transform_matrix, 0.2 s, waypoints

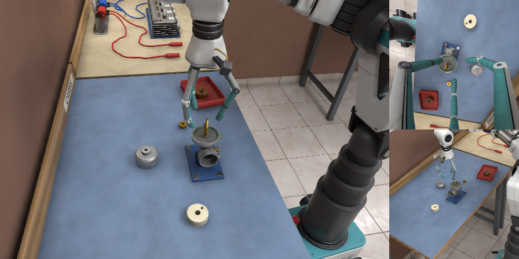R 519 -56 200, -1 0 -100, 93 -36 0, 64, tips 0 -38 199, 33 19 199, -33 19 199. Camera 711 479 647, -23 -72 -66, -96 28 4
matrix: 0.361 0.933 -0.007 0.519 0.933 -0.361 -0.005 -0.056 -0.007 -0.005 -1.000 0.200; gripper: 0.064; thumb: 0.000 -0.038 0.199; index: 0.033 0.019 0.199; middle: -0.033 0.019 0.199

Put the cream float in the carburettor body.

matrix: 0.345 0.938 -0.003 0.543 0.938 -0.345 0.004 0.016 0.003 -0.004 -1.000 0.179; thumb: 0.000 -0.037 0.199; middle: -0.034 0.020 0.199
